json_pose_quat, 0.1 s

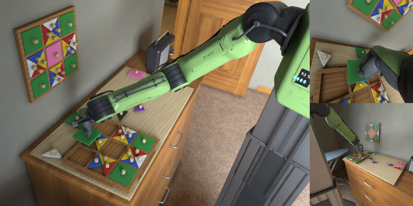R 386 -545 85, -2 -3 -100, -28 -96 4, 2, tips 15 35 124, 15 61 125, 7 43 72, -10 40 64. Base. Camera 782 77 802, -61 -50 -61, -69 71 11
{"arm": {"position": [0.386, -0.545, 0.085], "rotation": [0.017, 0.990, -0.143, -0.008], "gripper": 0.002, "thumb": [0.015, 0.035, 0.124], "index": [0.015, 0.061, 0.125], "middle": [0.007, 0.043, 0.072], "ring": [-0.010, 0.040, 0.064]}, "base": [0.000, 0.000, 0.000]}

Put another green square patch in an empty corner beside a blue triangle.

{"arm": {"position": [0.385, -0.545, 0.085], "rotation": [0.017, 0.990, -0.143, -0.007], "gripper": 0.000, "thumb": [0.015, 0.037, 0.125], "index": [0.015, 0.059, 0.125], "middle": [0.007, 0.043, 0.073]}, "base": [0.000, 0.000, 0.079]}
